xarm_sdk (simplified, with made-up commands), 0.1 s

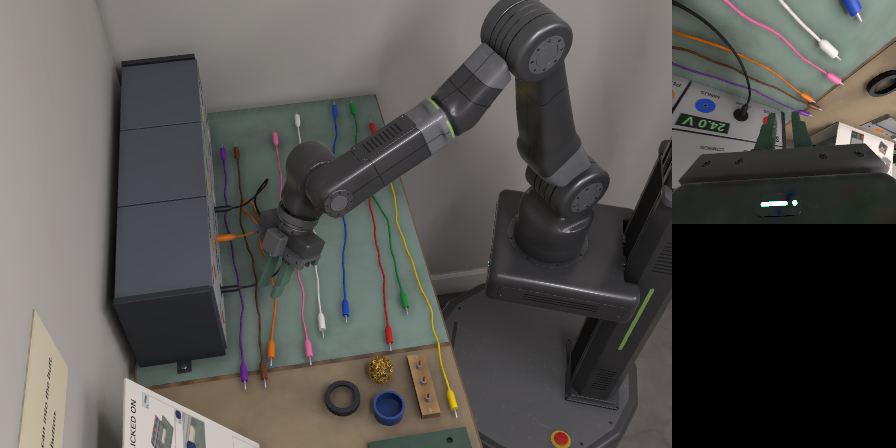R 543 380 96, 26 43 -86, -86 52 0, 21. Base. Camera 263 1071 1130, 15 -63 -77, -97 -22 -1
arm.set_servo_cartesian([542.8, 380.0, 96.0, -179.9, 30.1, -121.0])
arm.set_gripper_position(159)
base.move(0.0, 0.0, 0.0)

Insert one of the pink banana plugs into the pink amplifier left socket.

arm.set_servo_cartesian([527.6, 390.3, 92.2, -180.2, 29.9, -107.3])
